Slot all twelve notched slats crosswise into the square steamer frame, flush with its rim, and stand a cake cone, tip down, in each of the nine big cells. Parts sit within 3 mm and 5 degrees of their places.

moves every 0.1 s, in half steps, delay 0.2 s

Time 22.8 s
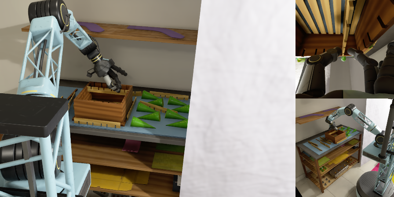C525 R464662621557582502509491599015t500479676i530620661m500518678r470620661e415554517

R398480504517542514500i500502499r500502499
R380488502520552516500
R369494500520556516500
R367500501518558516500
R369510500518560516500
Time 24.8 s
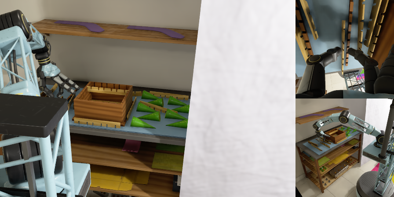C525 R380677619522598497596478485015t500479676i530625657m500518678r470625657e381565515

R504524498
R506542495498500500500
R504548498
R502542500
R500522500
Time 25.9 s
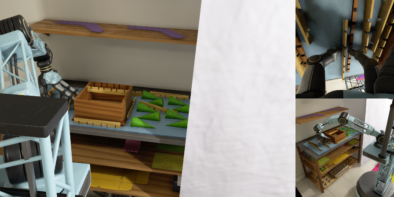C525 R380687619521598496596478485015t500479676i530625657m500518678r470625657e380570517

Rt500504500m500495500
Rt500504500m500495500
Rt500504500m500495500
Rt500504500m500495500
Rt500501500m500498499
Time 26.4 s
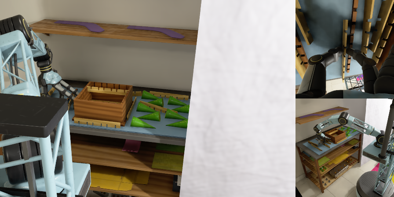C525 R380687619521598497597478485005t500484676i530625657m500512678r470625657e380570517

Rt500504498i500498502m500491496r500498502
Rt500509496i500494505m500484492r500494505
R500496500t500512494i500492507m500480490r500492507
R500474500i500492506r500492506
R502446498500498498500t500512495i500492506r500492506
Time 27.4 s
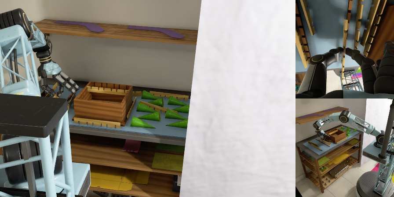C525 R383672618523597495597477496000t500486675i530611668m500509677r470611668e383563514

R594446479483432508500
R601464480487432509500t500512495i500494503r500494503
R603474480493432511500i500494503r500494503
R603480480497432512500e589438467
R598482478499432510500e591442463
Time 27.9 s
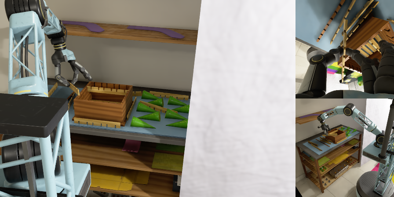C525 R405655613522597493582486555000t500486675i530600674m500509677r470600674e400547510

R595484481501432510500e585450464
R587490482503434510500e579456464
R573496485505444508500e569466467
R557504488507458505500
R531516493504474504500
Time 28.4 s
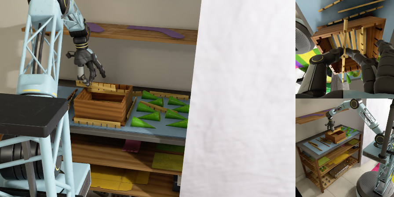C525 R431651608513599503534492594000t500486675i530595676m500509677r470595676e423533501

R514524497500488502500
R504520500
R502508500500500500500
hold
hold
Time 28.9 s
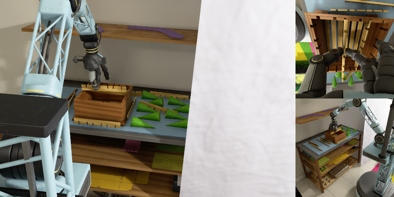C525 R439655606508599508513491599000t500486675i530595676m500509677r470595676e432531498

R500508504502500500500
R500514504504500502500
R500516502504502502500
R500514500
R494508501
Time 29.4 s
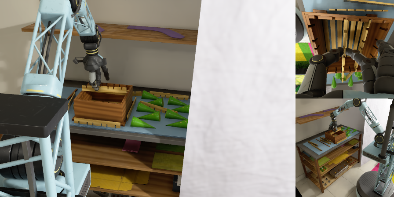C525 R439656607508599510513489599000t500486675i530595676m500509677r470595676e432531498

R492504501
R496504500500498502500
R500508500501500506500
R502524500501500508500
R502536500503500506500
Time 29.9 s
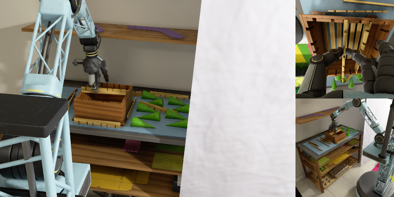C525 R438659607507599511514488598000t500486675i530595676m500509677r470595676e432531499

R500532500
R500518500500500500500
R500508500
R500504500
hold
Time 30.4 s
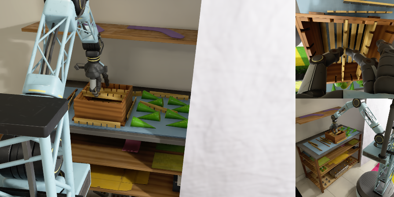C525 R438665607504599512514488598000t500486675i530595676m500509677r470595676e434533501

hold
Rt500506498m500490496
Rt500501500m500499500
Rt500499500m500501500
hold
Rt500499499m500500499
Rt500499499m500501499
Rt500495500i500502499m500505500r500502499
Rt500494500i500515492m500508500r500515492
Rt500495501i500517491m500506501r500517491
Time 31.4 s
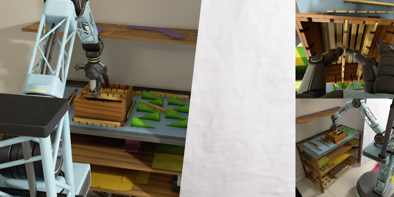C525 R438666607504599512514488598004t500484675i530595676m500511677r470595676e434534501

Rt500498500i500516490r500516490
R500486500i500514490r500514490
R502464500t500501500i500512491r500512491
R511452513503496494500i500510492r500510492
R526458536506490483500
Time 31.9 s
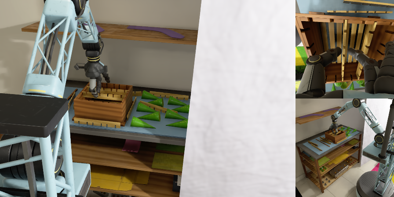C525 R438664607504599512514488598015t500479675i530617663m500518678r470617663e434533501

R542472564507486473500
R556482585511482465500
R570492598514478458500i500501499r500501499
R572496604514478454500
R572502604512478453500
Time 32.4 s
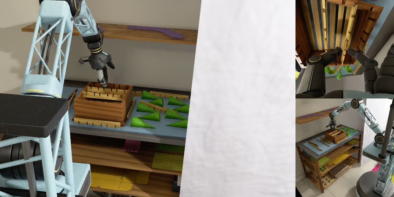C525 R449655622522595520499480598015t500480675i530624658m500518678r470624658e430535503

R574510603512480453500
R576524599510482455500
R575540595508486459500
R574552583507490469500r500502498
R571558570504496482500
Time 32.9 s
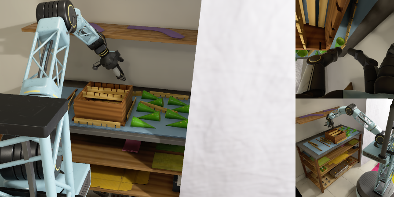C525 R470657649552579533473478594015t500480675i530623658m500518678r470623658e421554518

R567558550500504496500
R561560530497510508500
R550552515497512514500
R533536505497510512500i500502498
R516522502499506508500
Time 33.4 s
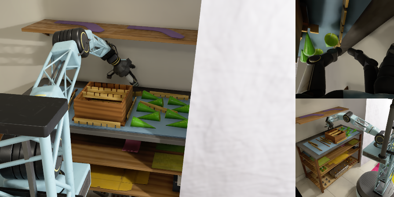C525 R488672663558576531474481595015t500480675i530623658m500518678r470623659e429581532

hold
hold
R500498498500500500500
hold
hold
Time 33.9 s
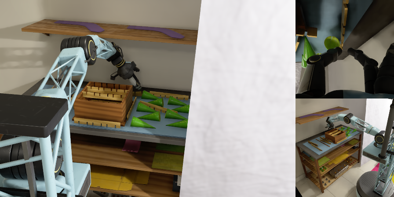C525 R491676663555579528479480596015t500480675i530623659m500518678r470623659e435589534

R498526502
R494550503
R496558502
R498542500
R500524498
hold
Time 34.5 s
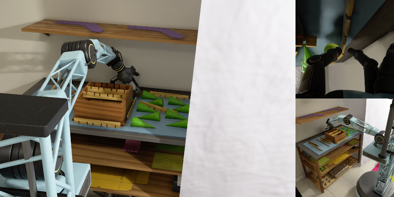C525 R490684663555579528479481596015t500480675i530623659m500518678r470623659e434594535

hold
hold
Ri500502498m500498500r500502498
Rt500504501m500494500
hold
Rt500504500m500494499
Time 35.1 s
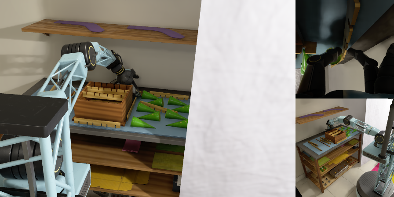C525 R490688663555579528479481596014t500480675i530623659m500518678r470623659e434595536

Rt500506500m500494500
Rt500506500m500495500
Rt500501500m500499500
Rt500504498i500501499m500492496r500501499
Rt500509495i500498502m500484492r500498502
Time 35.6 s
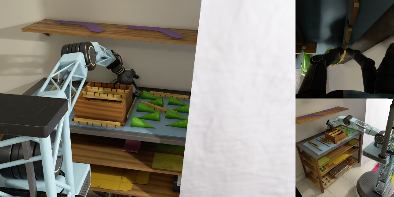C525 R490688663555579528479481596002t500486676i530622659m500511679r470622659e434595536

Rt500513493i500494505m500480489r500494505
Rt500512494i500492506m500481490r500492506
Rt500513495i500491506m500480491r500491506
R500496500i500494504r500494504
R500474500i500498501r500498501
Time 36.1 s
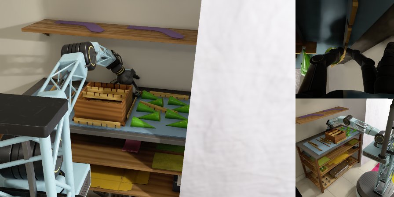C525 R490688663555579528479481596000t500487675i530616665m500509677r470616665e434595536

R498446500502500500500
R489422495510498495500
R479412488517498490500
R469412475521500490500
R464416461522506494500
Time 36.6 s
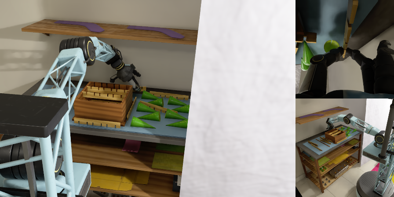C525 R489678663556577531478478595000t500487676i530603673m500509678r470603673e432587534

R460422442513518505500
R453426426502528516500e477416454
R450442416487532513500e489440465
R447464413475530506500
R448486423468524501500
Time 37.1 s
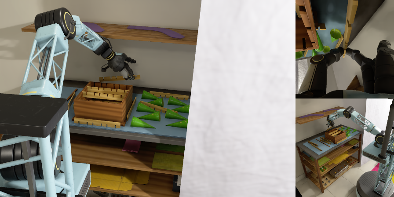C525 R479656651559573535488465593000t500487676i530603673m500509678r470603673e418561522

R462498435470518499500
R478514458480512500500
R488528479488506501500
R497524492
hold
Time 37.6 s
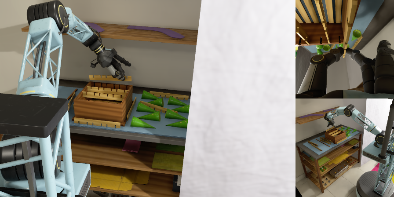C525 R469652632562578508507484598000t500487676i530603673m500509678r470603673e413556519

hold
R500500500
hold
hold
R500504500502502502500
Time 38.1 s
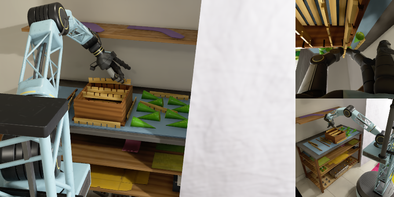C525 R468655631562578506508487599000t500487676i530603673m500509678r470603673e413558520

R500510502502502504500
R502514502
R500514500
R496510498
R492506501
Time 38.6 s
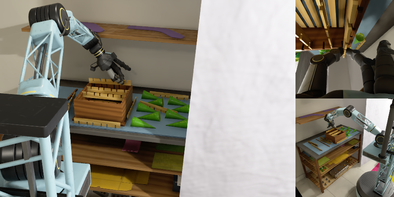C525 R468657631561579506509486599000t500487676i530603673m500509678r470603673e414559520

R496506500502500502500
R500512500503500506500
R500514500501500508500
R502514500501500506500
R500510500
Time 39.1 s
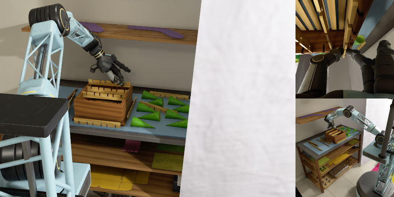C525 R468659631559580507509485598000t500487676i530603673m500509678r470603673e414559520

hold
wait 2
Rt500506497i500503498m500490495r500503498
Rt500501500i500501500m500499500r500501500
Rt500499500m500501500
hold
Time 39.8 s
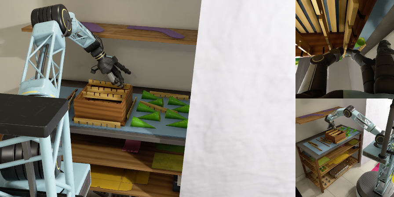C525 R468662631557582507510485598000t500487676i530603674m500509678r470603674e415559521

Rt500499499m500500499
Rt500499499m500501499
Rt500495500i500505497m500505500r500505497
Rt500493500i500513491m500508500r500513491
Rt500495500i500511492m500506500r500511492
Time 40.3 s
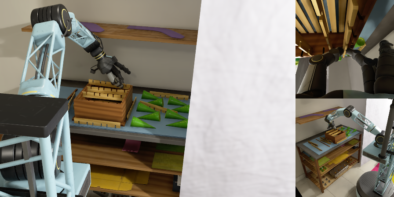C525 R468662631557582507510485598004t500485676i530603673m500512678r470603673e415559521

Rt500498500i500514489m500503500r500514489
R500486498
R498464498
R482460496494492503500i500508493r500508493
R453480488486480505500i500505496r500505496
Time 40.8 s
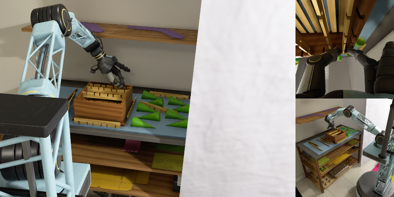C525 R468661631557582507510485598016t500479676i530617664m500518678r470617664e415559520

R422498481477466508500i500504496r500504496
R395500476469452513500
R379494471465442515500
R373492470465438515500
R370492468465436515500
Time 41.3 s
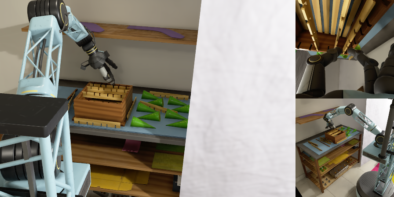C525 R452656628550586507486501599016t500479676i530624658m500518678r470624658e414552516

R374496468465436515500
R382506467467434517500
R392520466472434519500
R410538464474432519500
R428560463478432520500
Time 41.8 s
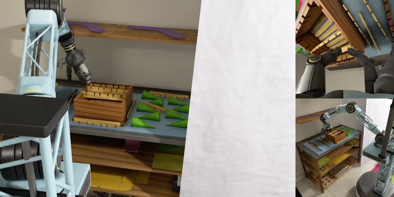C525 R418655619535594504432522570016t500479676i530625657m500518678r470625657e414546511

R446574463480438520500
R461570466486446517500
R471558475489458513500
R482542482493472511500
R491526491497484506500
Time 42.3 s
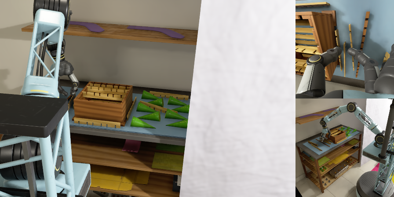C525 R400670610518598501403518515016t500479676i530625657m500518678r470625657e420546512

hold
hold
hold
hold
R504524496
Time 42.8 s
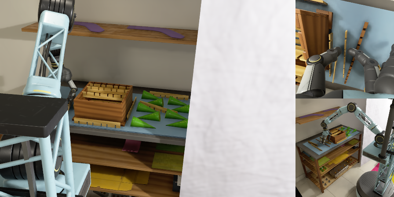C525 R397676607514599500401514500016t500479676i530625657m500518678r470625657e422548514

R507546493498502502500
R506554495
R502542498
R500524498
R500508500
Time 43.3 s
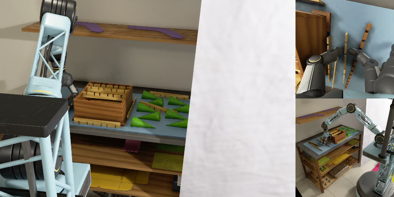C525 R398684606513599499401513501016t500479676i530625657m500518678r470625657e423551516

hold
hold
Rt500502500m500499500
Rt500505500m500495500
hold
Rt500505500m500495500
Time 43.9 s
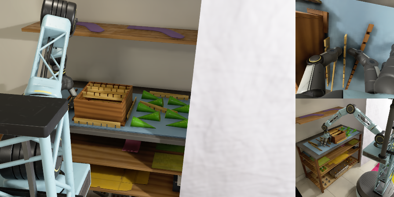C525 R398687606513599499401513501014t500480676i530625657m500518678r470625657e423553517

Rt500505500m500495500
Rt500505500m500495500
Rt500505500m500495500
Rt500504498i500498502m500493497r500498502
Rt500508496i500494505m500486493r500494505
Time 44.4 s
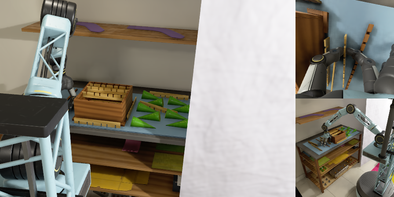C525 R398687606513599499401513501002t500486676i530625657m500512679r470625657e423552517

Rt500512494i500493506m500479489r500493506
Ri500492506m500481490r500492506
Rt500512494i500492506m500480490r500492506
R500496500t500512495i500492506r500492506
R500472500i500492505r500492505
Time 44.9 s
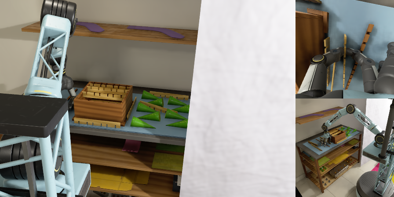C525 R398687606513599499401513501000t500488675i530617663m500510678r470617663e423553517

R502444500502502500500i500492505r500492505
R505416506510512497500i500492505r500492505
R511402511518528496500i500492505r500492505
R520400516524546498500i500492505r500492505
R534408519528558499500i500492504r500492504
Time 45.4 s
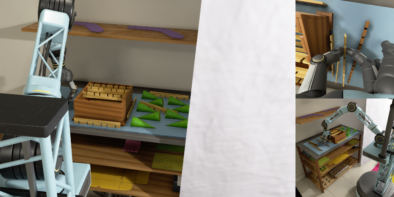C525 R398674607514599503401514508000t500488675i530605671m500510678r470605671e423547513

R546432520524566504500
R552454517519570508500
R560474518513572511500
R560482516509572513500
R560486514507572513500i500498500r500499500
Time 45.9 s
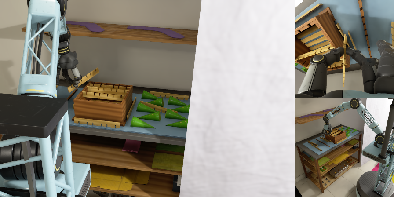C525 R409655612516598515423504563000t500488675i530596676m500510678r470596676e420534502

R558488517505572514500
R556492517505572514500
R554496515503570514500
R547498512503562514500
R537502510501550512500
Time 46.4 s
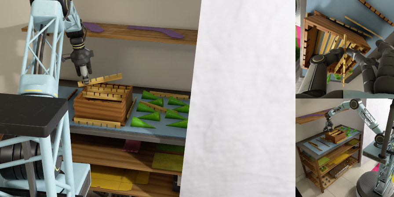C525 R425652616513599511480492598000t500488675i530594676m500510678r470595676e422535503

R523514508501532508500
R511524505500516502500
R502520500
hold
hold
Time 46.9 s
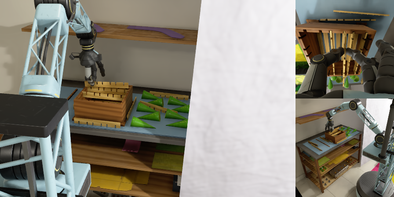C525 R431655618508599508514491599000t500488675i530594676m500510678r470595676e424539507

hold
R500506502498502502500
R502512502496504504500
R502516502
R500514500
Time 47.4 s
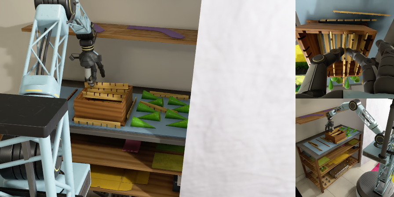C525 R431656618508599507514492599000t500488675i530594676m500510678r470595676e424540507

R494508501
R494506501
R496504500500502502500
R500504500501502506500
R504510500501500510500
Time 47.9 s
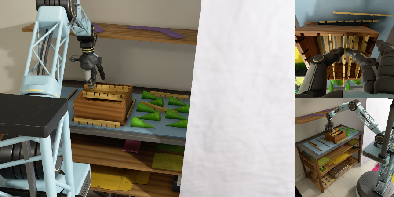C525 R431659619507600506515493599000t500488675i530594676m500510678r470595676e425542509

R506518499501500510500
R504514500501500506500
hold
hold
hold
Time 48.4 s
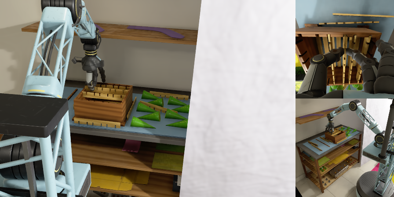C525 R431662619500600507516494598000t500488675i530594676m500510678r470595676e429542510

Rt500509496m500484493
Rt500503499m500495498
Rt500499500m500501500
hold
Rt500499500
Rt500499500m500500499
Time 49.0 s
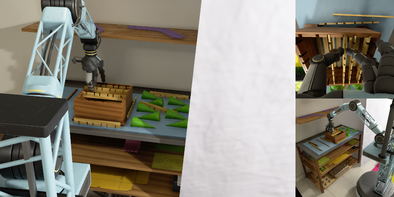C525 R431662619500600507516493598001t500487675i530594676m500512678r470595676e429542510

Rt500497500i500504498m500503500r500504498
Rt500493500i500512494m500506500r500512494
Ri500516492r500517491
Rt500496500i500520488m500503500r500516490
R500496500r500515489
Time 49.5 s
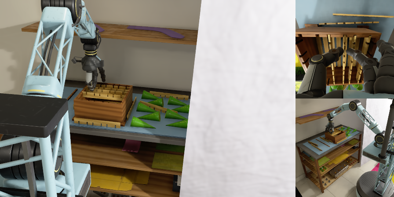C525 R431662619500600507516493598008t500484676i530598674m500515678r470599674e429542510

R500476498i500512492r500513491
R493458493500498500500i500508494r500508494
R473466468494492501500i500506495r500506496
R448490443488488501500
R426500421484484502500r500502498
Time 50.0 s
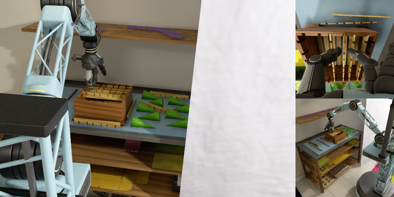C525 R431657618500600507516493599015t500480676i530622660m500518678r470622659e428540508

R415498406480482502500i500503497
R412508402476484502500e480480480
R416526404472490505500i500503497
R428542402468502505500i500503497
R438552401466512503500i500503497
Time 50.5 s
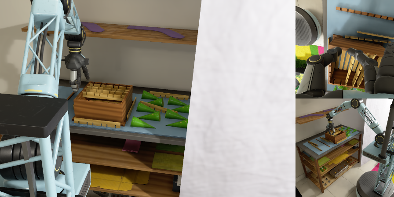C525 R412657597499600492502508600015t500480676i530619662m500518678r470624657e423533501

R451556408466518503500i500503497
R466550423470518501500
R481536444478516500500
R488522463486512499500
R496510482
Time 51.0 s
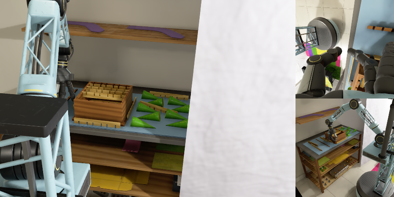C525 R397669572494594466510534593015t500480676i530616664m500518678r470624657e419536503

hold
R500500500498500500500i500506495
hold
hold
R508488499506490501500i500505496
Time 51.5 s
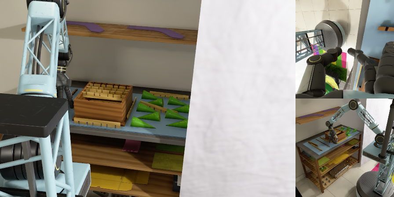C525 R395672567493591460515540590015t500480676i530616664m500518678r470624657e418537505

R518472500514478503500i500505496
R534450499522464502500i500505496
R552436497528454499500i500504496
R580432496528448497500
R606438494526446496500i500503497
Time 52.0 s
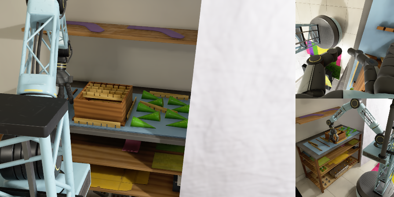C525 R399666567497595468501532595015t500480676i530622659m500518678r470624657e420531498

R624456494520450494500
R630472494513456491500i500503497
R634484493509462489500i500504496
R636490493507466489500
R636492491505468489500
